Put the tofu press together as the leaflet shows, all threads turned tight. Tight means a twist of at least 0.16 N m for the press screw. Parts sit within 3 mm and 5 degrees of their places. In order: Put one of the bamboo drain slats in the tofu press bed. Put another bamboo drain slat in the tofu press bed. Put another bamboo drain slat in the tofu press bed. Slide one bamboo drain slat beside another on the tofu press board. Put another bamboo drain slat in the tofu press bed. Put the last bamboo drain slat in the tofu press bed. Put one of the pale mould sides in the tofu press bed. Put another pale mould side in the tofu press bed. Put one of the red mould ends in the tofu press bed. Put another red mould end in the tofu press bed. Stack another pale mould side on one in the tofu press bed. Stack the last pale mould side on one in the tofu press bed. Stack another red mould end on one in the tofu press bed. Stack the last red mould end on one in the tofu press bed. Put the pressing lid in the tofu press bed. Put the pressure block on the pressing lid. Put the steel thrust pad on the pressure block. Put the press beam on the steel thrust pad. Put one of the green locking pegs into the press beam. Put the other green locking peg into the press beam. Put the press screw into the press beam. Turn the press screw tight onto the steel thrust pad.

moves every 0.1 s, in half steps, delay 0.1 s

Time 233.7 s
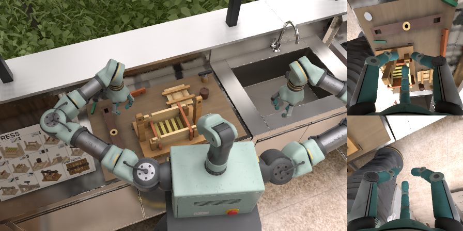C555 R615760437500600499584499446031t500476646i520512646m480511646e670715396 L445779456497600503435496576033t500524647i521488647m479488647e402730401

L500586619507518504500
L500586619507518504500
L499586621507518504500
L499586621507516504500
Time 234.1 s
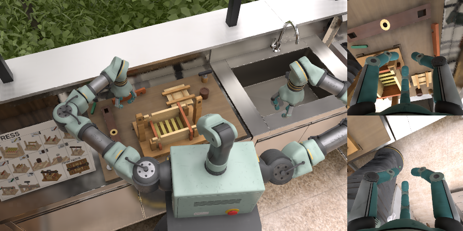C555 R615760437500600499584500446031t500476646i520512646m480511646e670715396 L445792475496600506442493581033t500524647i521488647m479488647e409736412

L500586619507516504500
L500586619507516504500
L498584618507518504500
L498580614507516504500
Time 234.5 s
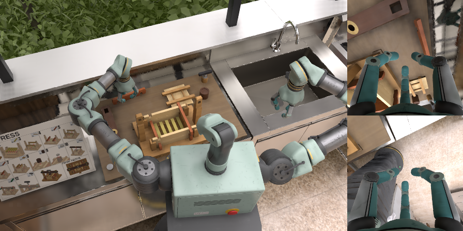C555 R615760437500600499584500446031t500476646i520512646m480511646e670715396 L445804492495599509449490585033t500524647i521488647m479488647e416741421

L499570598507514504500
L499554576505512503500
L500532547
hold
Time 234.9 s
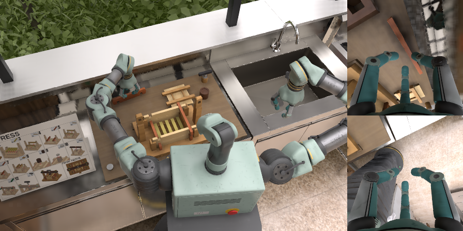C555 R616760437500600499584500446031t500476646i520512646m480511646e671715396 L445816508494599511456487589033t500525647i521488647m479488647e431749432

hold
hold
L499498497
hold
hold
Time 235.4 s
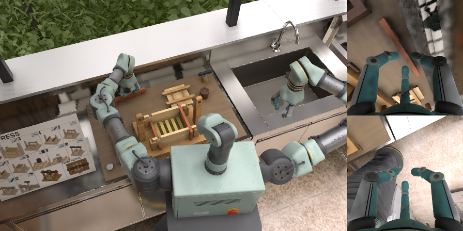C555 R615760437500600499584500446031t500476646i520512646m480511646e671715396 L445817509494599512457486589033t500524647i521488647m479488647e433749433

L499514497503500499500
L499528497t500496500i496502500m504502500
L499542497t500495500i495503500
L499544497t500495500m504502500
L499532497t500495500i495503500m505503500
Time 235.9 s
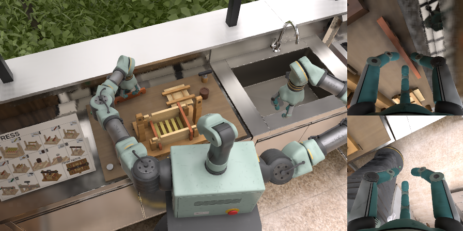C555 R616760437500600499584500446031t500476646i520512646m480511646e671715396 L445820509494599513457486589028t500522647i519489647m481489647e433751433

Lt500495500i495503500
Lt500498500i498501500m502501500
Lt500497499i496503498m504502498
Lt500494496i492505495m508505495
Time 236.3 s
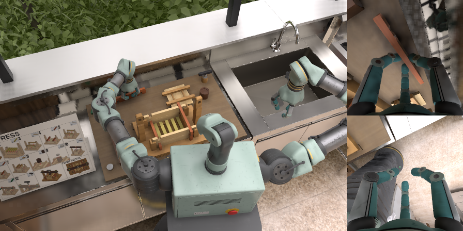C555 R615760437500600499584500446031t500476646i520512646m480511646e671715396 L445824509494599513457486589018t500517647i514491647m485491647e433754433

Lt500493496i491506495m509505495
L499498497t500492497m507505497
Lt500492497i497505498m503504499
L502494496t500491497m500504500
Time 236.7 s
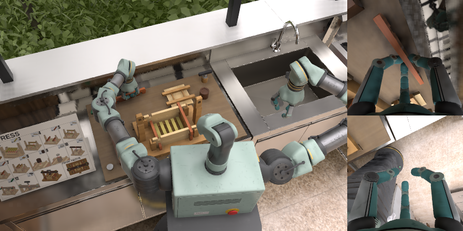C555 R615760437500600499584500446031t500476646i520512646m480511646e671715396 L445824509494599513457486589010t500516646i508493644m491493644e433754433

L502478496m500505499
L505458496500498500500i499506499
L525434486502486501500t500493496i496505497m503504497
L554418474502472501500
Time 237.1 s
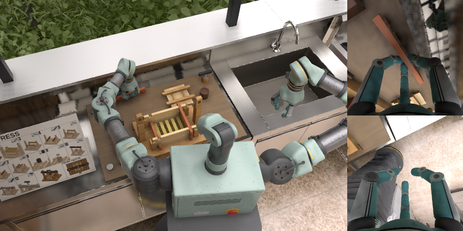C555 R615760437500600499584500446031t500476646i520512646m480511646e671715396 L445821509494599513456486589010t500516647i508493645m491493644e432751433

L580412462501458503500
L594408456501450503500
L601408453501446503500
L603410452501446503500
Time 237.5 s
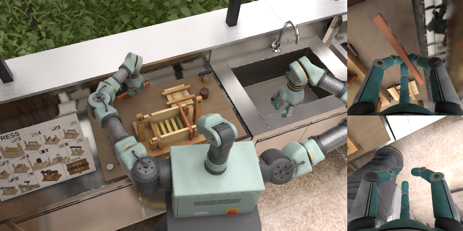C555 R615760437500600499584500446031t500476646i520512646m480511646e671715396 L457809504490599512439484578009t500516646i507493644m492493643e432744433

L598414449501444503500
L591420445500444504500
L580428440500444504500
L572438434501446503500
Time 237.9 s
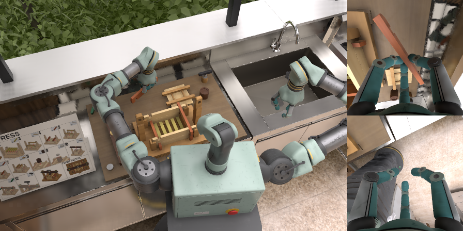C555 R616760437500600499584500446031t500476646i520512646m480511646e671715396 L472796497485598510420482557009t500516646i507493644m492493643e437736436

L561450425501446503500
L550460420501446503500
L536472413501444503500
L525480407501444503500
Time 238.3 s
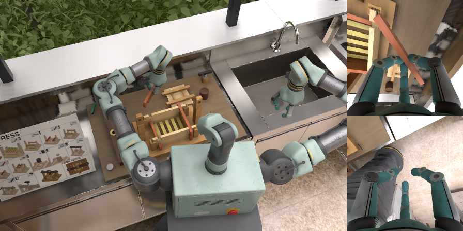C555 R616760437500600499584500446031t500476646i520512646m480511646e670715396 L481788486481598505407480531009t500516646i507493644m492493643e438732436

L514490399501444503500
L506500393499444502500
L498506389499446502500e470518484
L495510387501446503500e469514482
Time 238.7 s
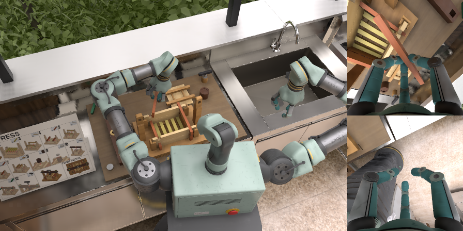C555 R616760437500600499584500446031t500476646i520512646m480511646e670715396 L484787473479598501402479506009t500516646i507493644m492493643e436733435

L492514388500446504500e471514483
L492518393500448504500e472516484
L495528414499458502500e477528488
L496538442500472500500e483536494
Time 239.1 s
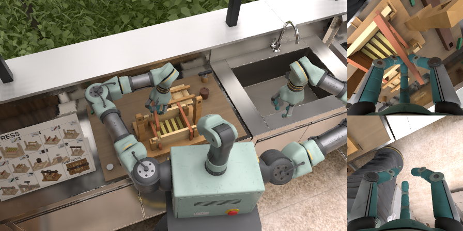C555 R616760437500600499584500446031t500476646i520512646m480511646e670716396 L483789456478597495405477479009t500516646i507493644m492493643e431735432

L497536467500484500500e493530496
hold
hold
hold
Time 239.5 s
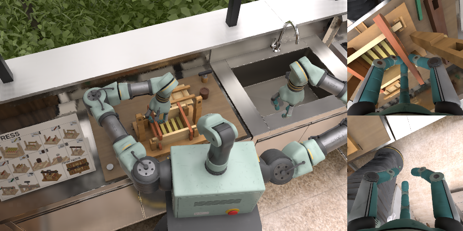C555 R616760437500600499584500446031t500476646i520512646m480511646e671715396 L483795448478597493409477467009t500516646i507493644m492493643e429740431

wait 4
L498498499
L496498498
hold
L496498498
